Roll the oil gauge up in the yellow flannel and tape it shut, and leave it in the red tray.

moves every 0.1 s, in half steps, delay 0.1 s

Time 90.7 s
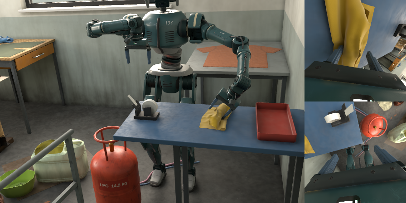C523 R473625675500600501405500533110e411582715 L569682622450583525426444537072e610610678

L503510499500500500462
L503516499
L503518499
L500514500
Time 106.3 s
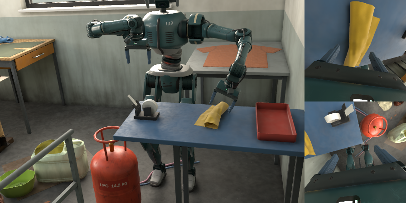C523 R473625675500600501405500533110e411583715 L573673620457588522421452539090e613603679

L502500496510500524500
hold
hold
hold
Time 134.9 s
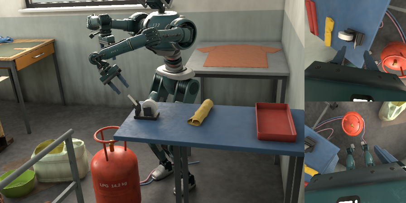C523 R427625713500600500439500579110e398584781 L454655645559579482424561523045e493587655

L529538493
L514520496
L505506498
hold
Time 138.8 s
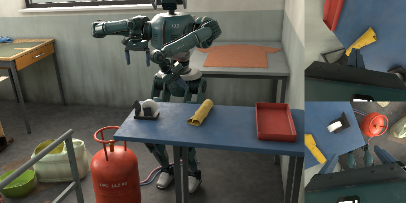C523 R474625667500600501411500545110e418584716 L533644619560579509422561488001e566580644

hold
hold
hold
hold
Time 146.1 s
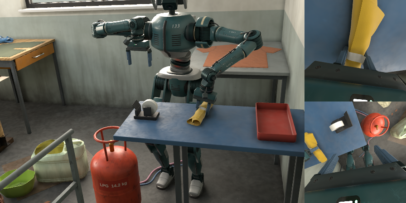C523 R475625666500600501410500544110e418583714 L551686632485599508412483544043e621599658

L523414487500498500500e532476529
L549406477501496498500e544480540
L582432462501494498500e549496547
L606464448499492497500
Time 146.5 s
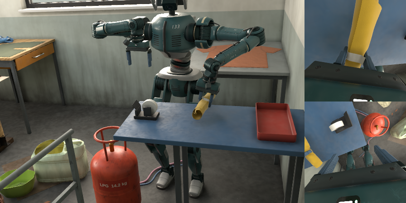C523 R474625667500600501410500544110e418584714 L557671630485599507411483542043e627596663

L619490444499492497500
L620498442497492496500
L621500440498490495500
L621500440498490495500
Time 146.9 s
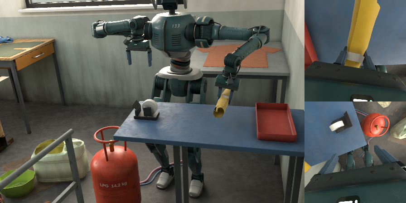C523 R475625666500600501410500544110e418583714 L584666617486599505408485537043e636598674

L621500440499492497500
L620500442499492497500
L621500440497490496500
L618500441497490496500
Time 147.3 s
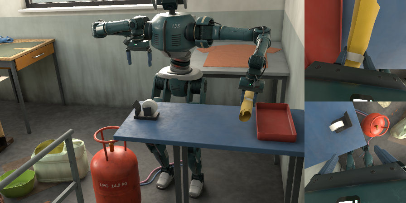C523 R475625666500600500410500544110e418583714 L606666607487599505406486531042e637598674

Re500502500 L602504451497492496500e476492469
L578508460497494496500
L546504475
hold
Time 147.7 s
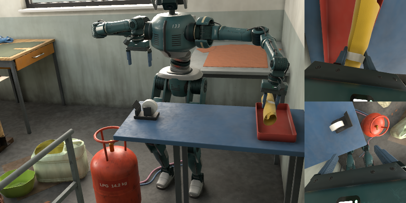C523 R475625666500600500410500544110e418584714 L628667597489599503404488526043e632597669

hold
hold
hold
hold
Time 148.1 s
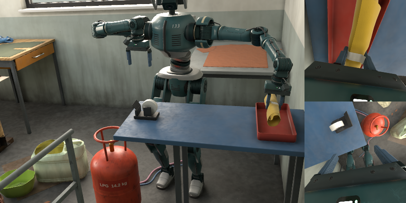C523 R475625666500600501410500544110e418583714 L630668596490599502404489526043e632597668

L498500499
hold
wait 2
L502526501
L503556499
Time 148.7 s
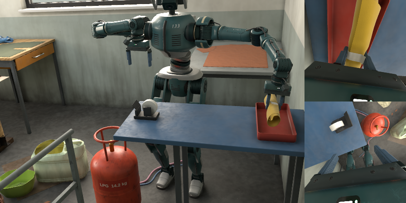C523 R475625666500600501410500544110e418583714 L630668595489599502404489525043e631598667

L503570499
L501564498
L500548500
L500532500
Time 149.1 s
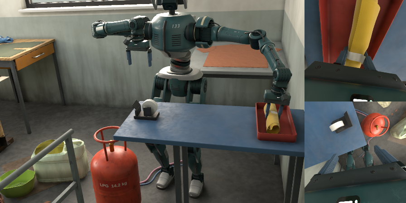C523 R475625666500600501410500544110e418583714 L630682595490599503404489526043e628602664

hold
L500504500
hold
hold
hold
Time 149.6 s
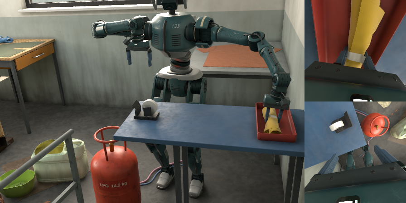C523 R475625667500600500410500544110e418583714 L630685595489599502404489526043e627602663

L500502500501500498522
hold
hold
hold
hold
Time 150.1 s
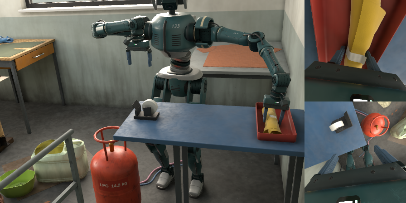C523 R475625666500600501410500544110e418584714 L630685595490599503404490526065e627603663

L503490499
L503480499
L503462499
L503446499
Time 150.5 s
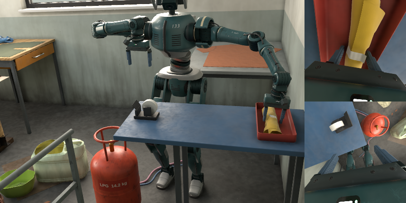C523 R475625666500600501410500544110e418584714 L631682595490599503404490525065e628601664

L494434503501500503500
L478434506501500507500
L481454506
L492482502501500503500
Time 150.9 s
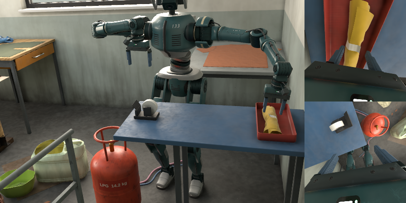C523 R475625667500600501410500544110e418583714 L628669596487599503404487525065e632598668

L498498499502500501500
hold
L500500500
hold
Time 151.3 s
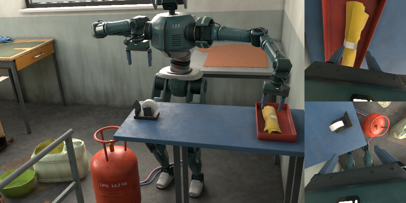C523 R475625666500600501410500544110e418583714 L627668596487599503404486525065e631598668

hold
hold
L494508503501500498466
L487518507499500497500
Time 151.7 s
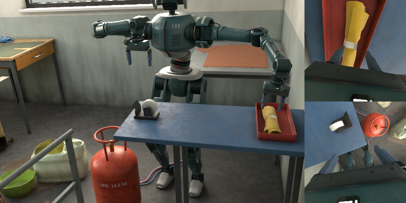C523 R475625666500600501410500544110e418583714 L627669596487599504404487525063e631598668

L486522509497500496500
L488520509498500495500
Re500502500 L487516507499500493500e503494504
L486516504499500490500
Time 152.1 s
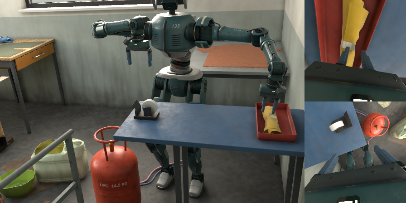C523 R475625667500600500410500544110e418584714 L624673598491600503404491526031e633598669

L484516505494500481500
L483518507491500470500
L486522504490500467500
L493526501492500473500
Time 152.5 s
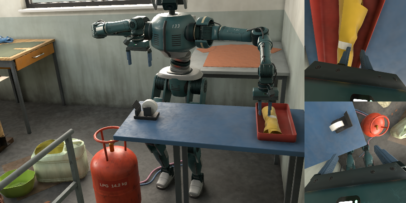C523 R475625667500600501410500544110e418584714 L621676599507600498404507526031e633598670

L497518501495500484500
hold
L500500500
hold
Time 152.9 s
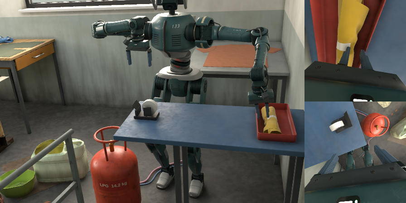C523 R475625667500600501410500544110e418584714 L621679599517598495405518525031e632598669

L500494500500500500540
L501460503502500501540
L502418508501500503540
L512388529503500511537
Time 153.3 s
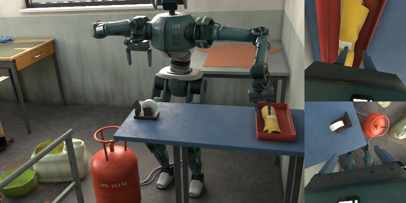C523 R475625666500600501410500544110e418584714 L621673599516599496405517525048e633598670

L523382551506500519500
L526396562506500522500
L523418558507500520500
L514454537505500512500
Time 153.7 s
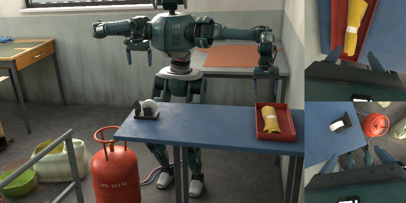C523 R475625667500600501410500544110e418584714 L626649611502600499403502525080e642600684

hold
L501500503
hold
hold
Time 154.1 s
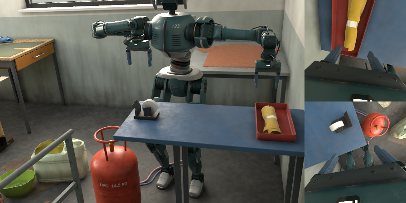C523 R475625666500600501410500544110e418584714 L626647613500600500403500526080e643601686

hold
hold
hold
hold
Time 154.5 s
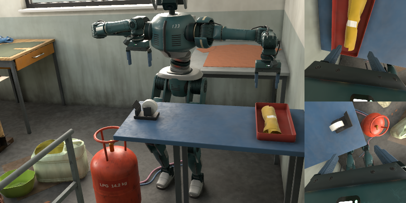C523 R475625666500600501410500544110e418584714 L626647613500600500403500525080e643601686

hold
hold
hold
hold
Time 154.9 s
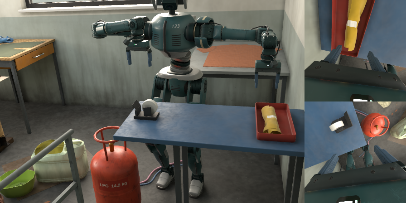C523 R475625666500600501410500544110e418584714 L626647613500600500403500525080e643601686

done
